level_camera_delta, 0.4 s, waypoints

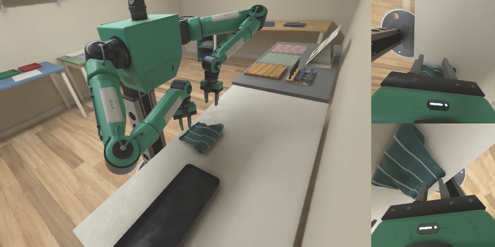R -53 545 700, 0 100 0, -95 0 -31, 28. L 93 514 866, -1 100 -1, 80 0 -60, 50. Base. Camera 618, -6 60 80, 100 10 0

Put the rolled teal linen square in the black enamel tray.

R551496500500420500528 L559500538500500499500 B500500500
